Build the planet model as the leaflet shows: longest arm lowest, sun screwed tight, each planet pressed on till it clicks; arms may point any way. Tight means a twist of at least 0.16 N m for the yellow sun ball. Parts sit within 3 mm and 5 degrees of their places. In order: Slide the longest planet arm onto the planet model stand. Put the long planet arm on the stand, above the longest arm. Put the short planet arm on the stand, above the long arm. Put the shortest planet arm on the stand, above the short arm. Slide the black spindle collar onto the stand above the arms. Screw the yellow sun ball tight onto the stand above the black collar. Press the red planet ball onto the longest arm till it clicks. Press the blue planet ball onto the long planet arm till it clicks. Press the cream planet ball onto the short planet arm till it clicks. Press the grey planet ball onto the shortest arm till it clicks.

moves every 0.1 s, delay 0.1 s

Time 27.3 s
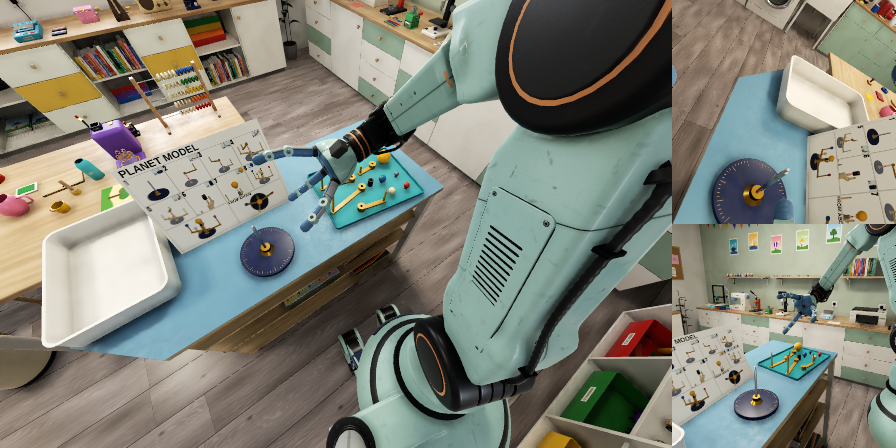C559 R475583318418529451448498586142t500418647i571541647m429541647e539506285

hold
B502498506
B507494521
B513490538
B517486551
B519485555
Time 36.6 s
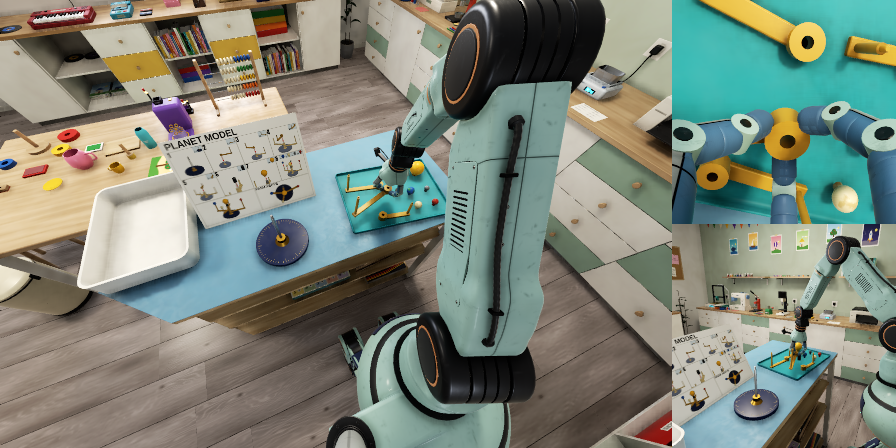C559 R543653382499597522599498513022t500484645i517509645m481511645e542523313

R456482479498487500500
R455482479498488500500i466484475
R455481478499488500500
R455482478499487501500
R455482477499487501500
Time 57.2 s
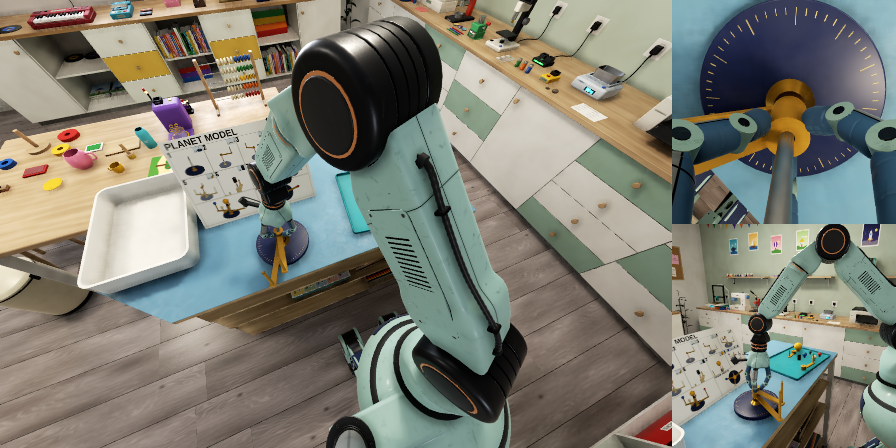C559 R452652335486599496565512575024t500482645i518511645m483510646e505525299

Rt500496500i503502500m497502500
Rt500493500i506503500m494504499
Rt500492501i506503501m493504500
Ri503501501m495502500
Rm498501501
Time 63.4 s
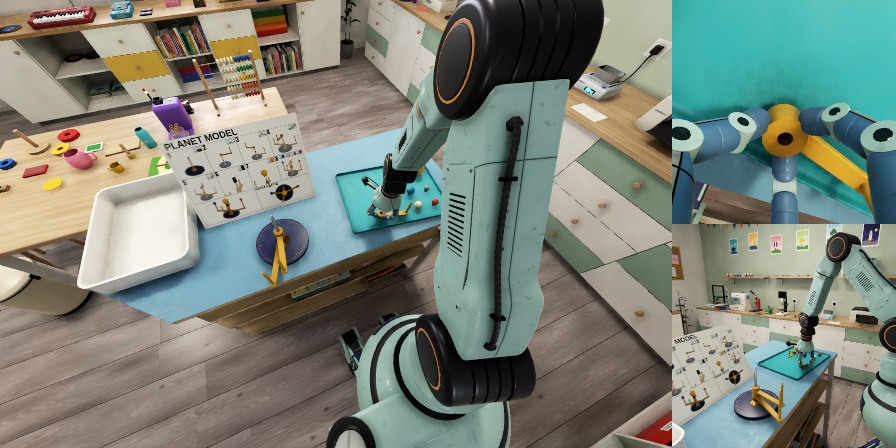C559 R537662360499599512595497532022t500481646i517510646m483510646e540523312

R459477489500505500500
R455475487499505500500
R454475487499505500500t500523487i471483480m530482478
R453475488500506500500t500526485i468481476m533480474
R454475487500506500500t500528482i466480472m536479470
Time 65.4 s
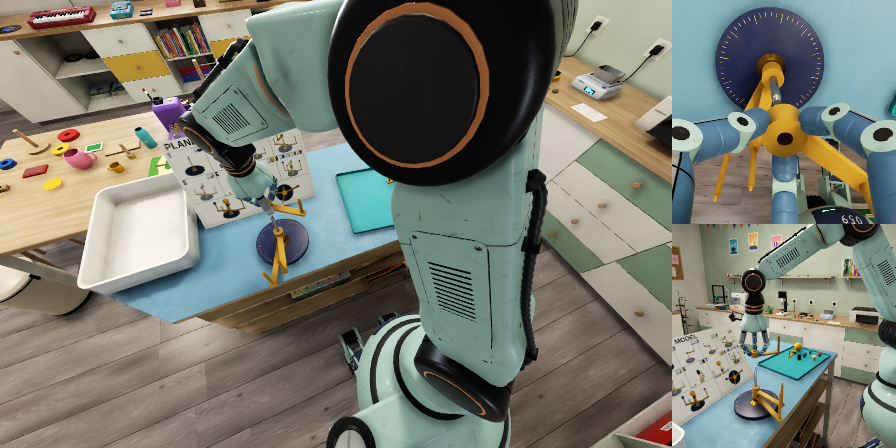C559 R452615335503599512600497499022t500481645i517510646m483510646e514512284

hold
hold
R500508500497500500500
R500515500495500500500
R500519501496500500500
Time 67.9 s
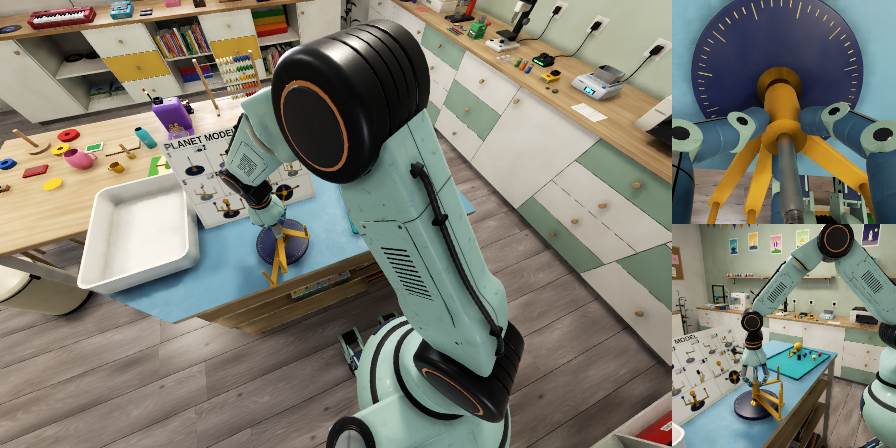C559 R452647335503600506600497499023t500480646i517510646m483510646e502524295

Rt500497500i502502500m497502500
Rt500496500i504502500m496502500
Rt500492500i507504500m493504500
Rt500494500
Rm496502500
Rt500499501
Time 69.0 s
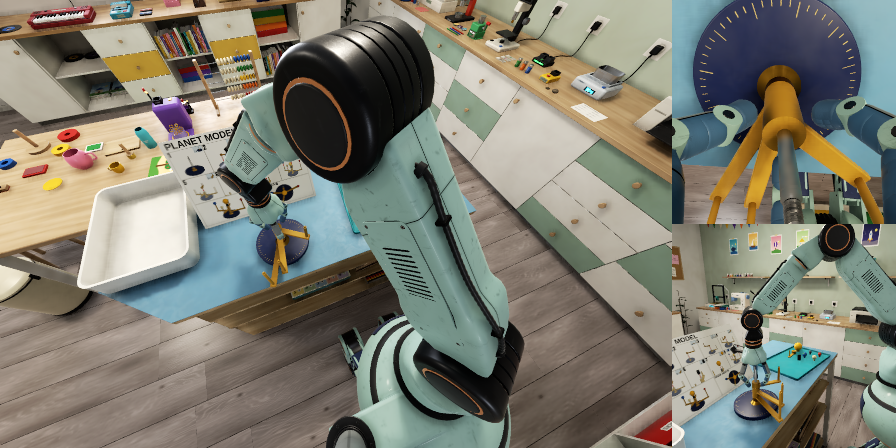C559 R452644335503600505600497500042t500471647i525515646m475515647e503524294

R501465500500499500500
R505458503500498500500
R511456507501497500500
R524467514503497501500
R536482521504497501500
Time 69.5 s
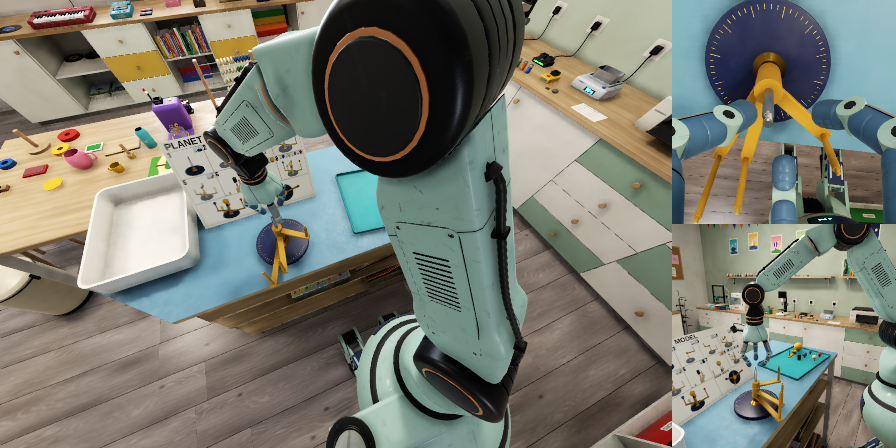C559 R456624338502600507600498504042t500471647i525515646m475515647e512515288

R542497526504497502500
R543508527505497502500
R544513527506498502500
R543513526506498502500
R543513526506498502500
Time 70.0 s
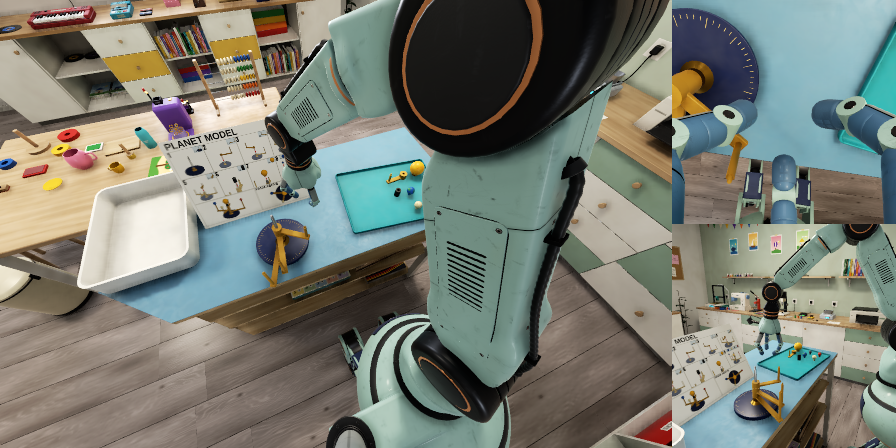C559 R479625352497599516600502509042t500471647i525515646m475515647e523511288

R543513526505498501500
R543514526505497501500
R543514527505497500500
R544513527505498500500
R543513527504498499500
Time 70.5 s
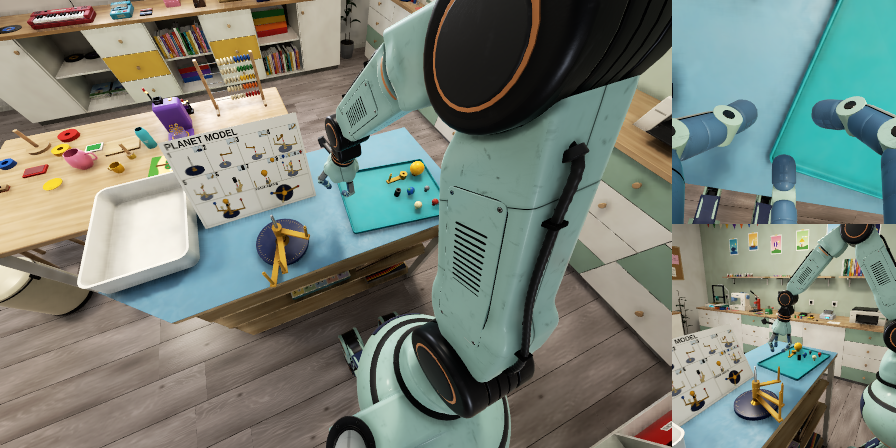C559 R502632368493597525599503514042t500471647i525515646m475515647e530511293

R543513526504498498500
R543513527504499498500
R543514527503499498500
R543514527502498497500
R543513527502498497500
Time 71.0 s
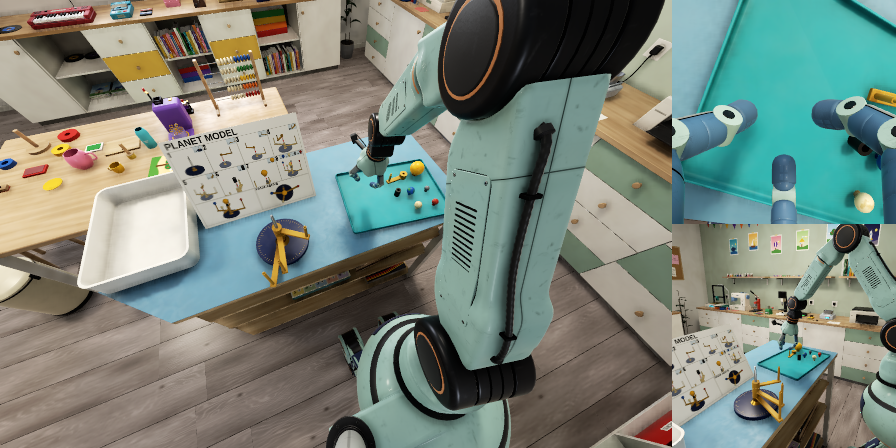C559 R526640383495595530599500517042t500471647i525515646m475515647e537516303

R543513527502499496500
R543513527502499496500
R543513527502498496500
R542512526502498496500
R539512525502499496500
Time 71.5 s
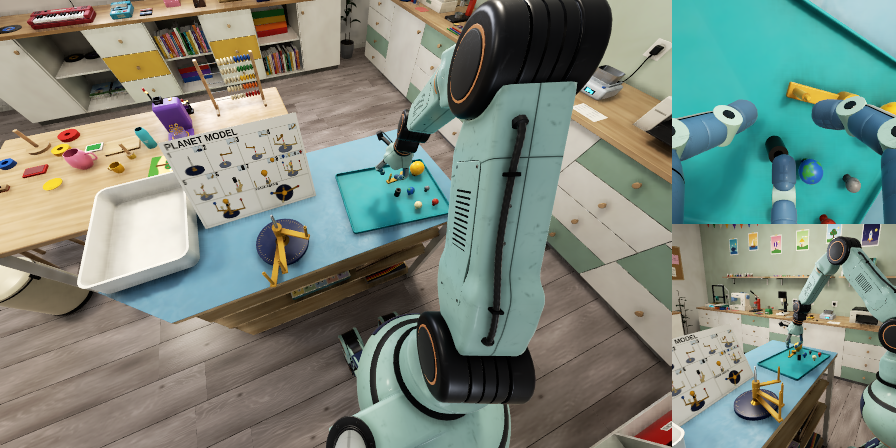C559 R550647398500594533598493520042t500471647i525515646m475515647e545525315

R534511522502499497500
R529509518501499497500
R521506513
R513504508501500498500
R507502504
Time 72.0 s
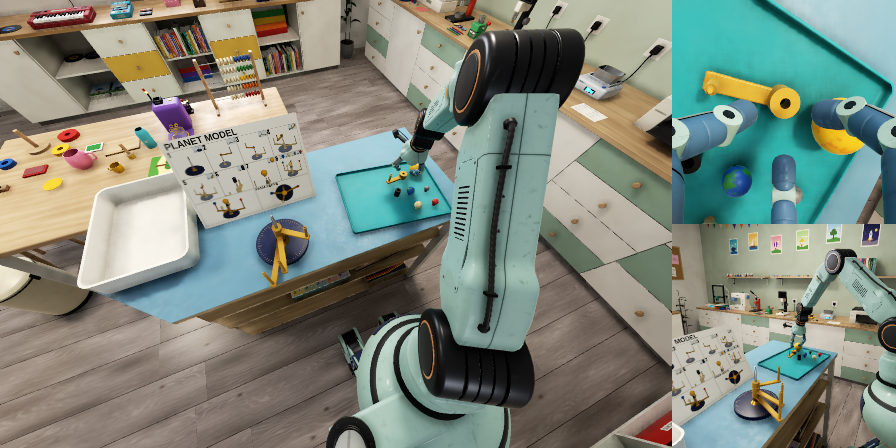C559 R566652408503594534597488522042t500471647i525515646m475515647e552533323

hold
hold
hold
R500502501498500500500
R500505503495500501500
R500509505492500501500
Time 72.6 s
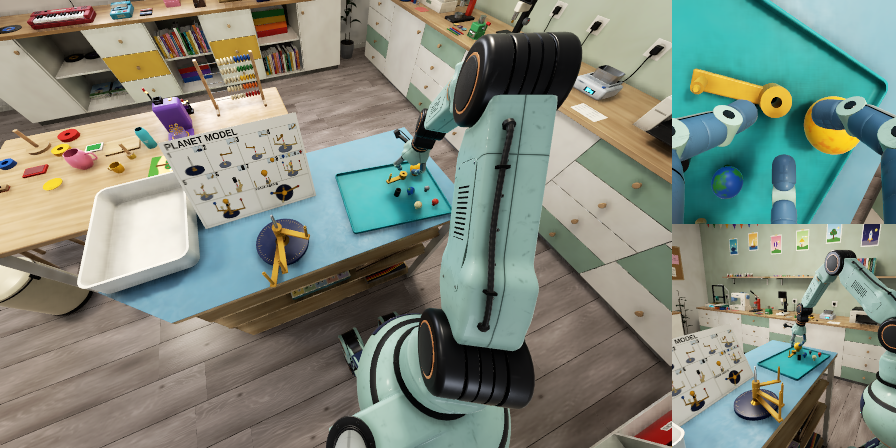C559 R567653409504594534597488522042t500471647i525515646m475515647e553535324

R501512505489499501500
R500514506487499502500
R500515507487500502500
R501516506488500501500
R501516504489500501500
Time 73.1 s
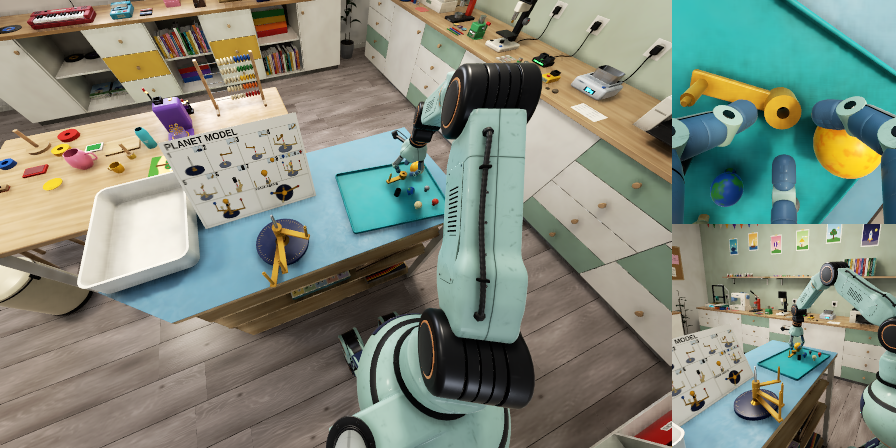C559 R567659411501599513597495525042t500471647i525515646m475515647e555547332

R500514502492500501500
R500512501495500501500
R500507500
hold
hold
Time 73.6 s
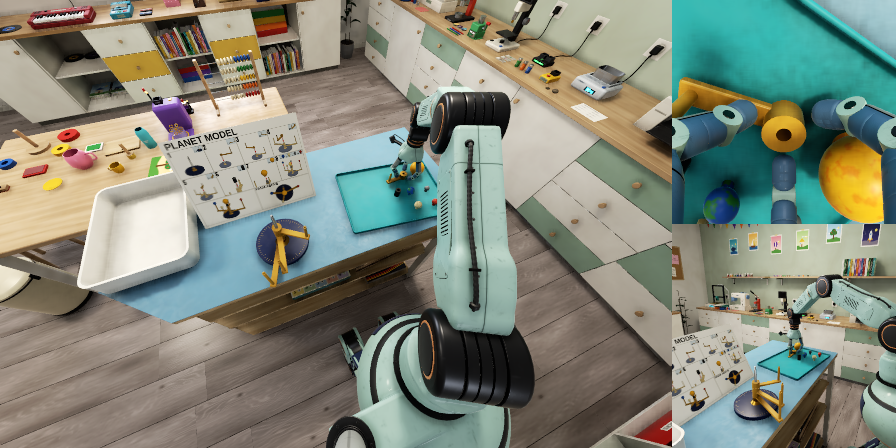C559 R567666412500600500597500525042t500471647i525515646m475515647e556558338

Rt500506500i497498501m505497500
hold
Rt500506500i496498501m505497500
Rt500506500i495497500m505497500
Rt500506500i495497500m505497500
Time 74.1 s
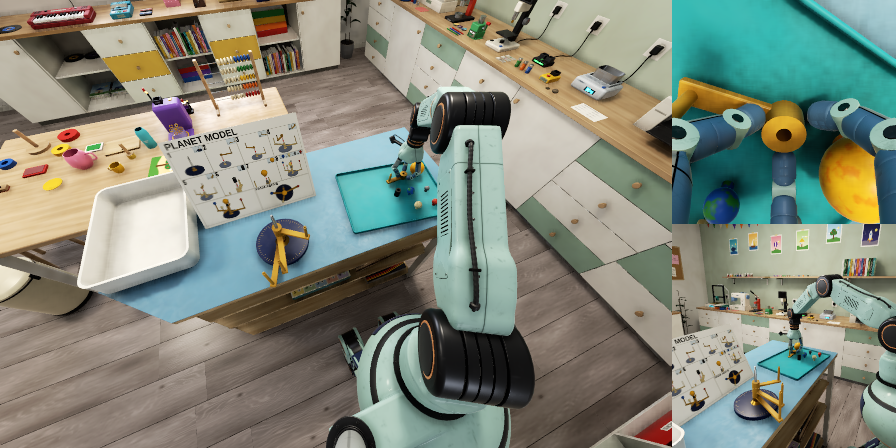C559 R567666412500600500597500525032t500478647i522513647m479512647e556558338

Rt500506500i494497500m505497500
Rt500502499i498499499m502499499
Rt500513493i484490491m516491491
Rt500524486i471483480m529483480
Rt500531480i463479470m537479470
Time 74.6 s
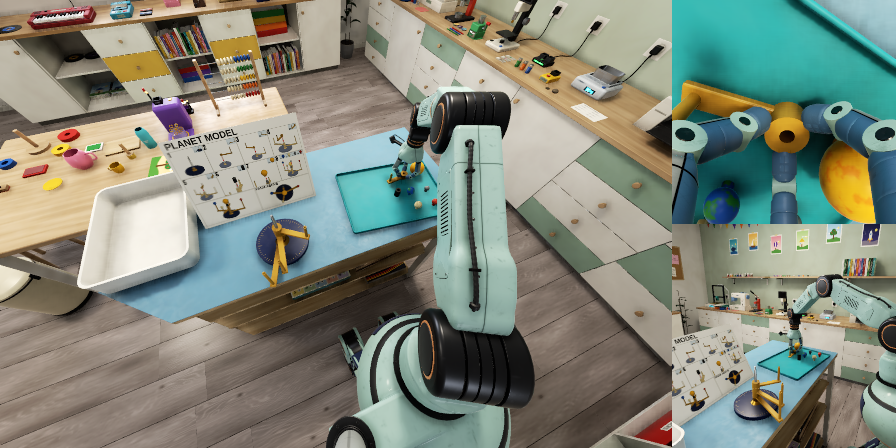C559 R567666412500600500597500525024t500482646i519511647m483510646e556558338

R500499500
R500492500500499500500t500529481m535479471
R499484500500497500500
R493478495500494500500t500528482
R485475490499492500500
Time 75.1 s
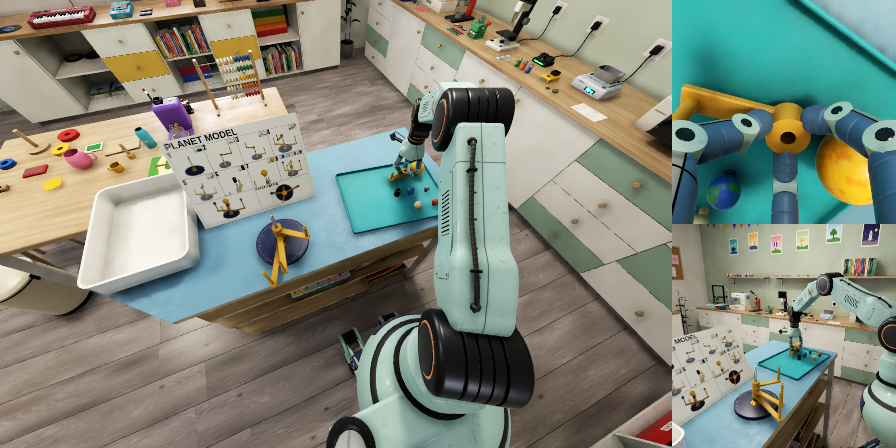C559 R566661412500600501596500528022t500484645i518511646m483511646e556556337

R473477482499490500500
R463481476500489500500
R458483473500489500500
R457484472499489500500
R457485472499489500500
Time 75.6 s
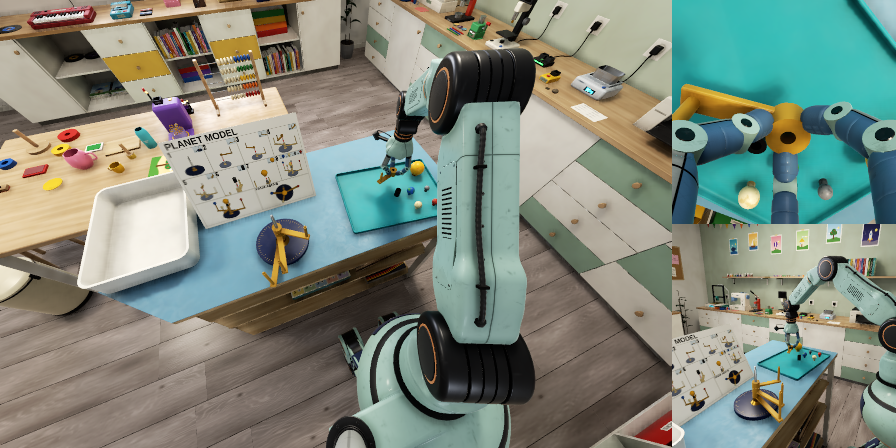C559 R549650400500600501589499546022t500484646i518511646m484511646e547540328

R456484472499488500500
R457484472499488501500
R457484472499488501500
R458484472499489500500
R457484472499489500500
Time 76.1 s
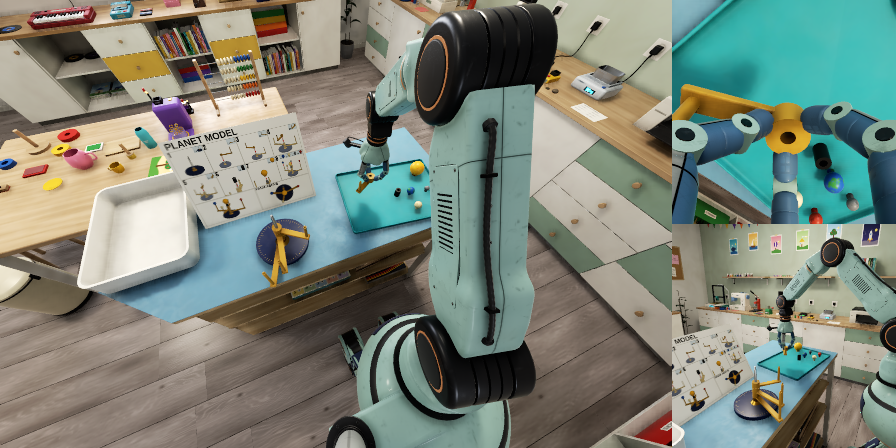C559 R525642384500600500576500565022t500484646i518511646m484511646e536527316

R457485472500489501500m535478470
R457485472500488501500
R458484472499488500500
R458484472499489500500
R457484472499489501500
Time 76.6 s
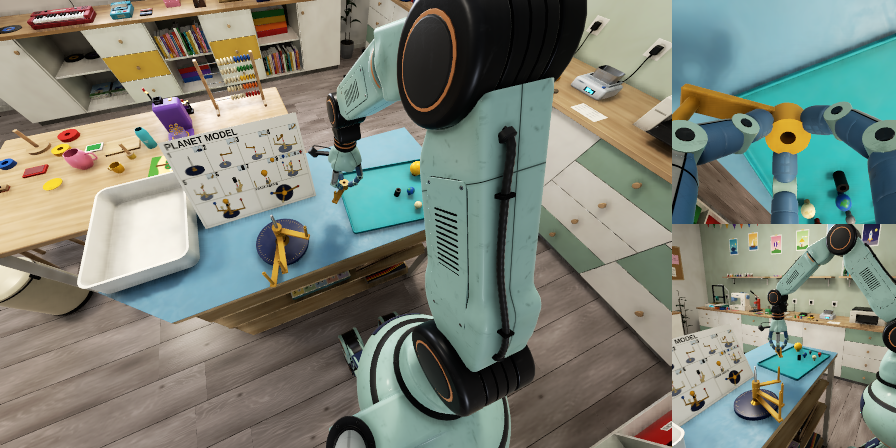C559 R502633368500600501560499580022t500484646i518511646m483510646e528519304

R457484473499489501500
R457484472499488500500
R457485472500488500500
R457484472500489501500
R458484472499489501500
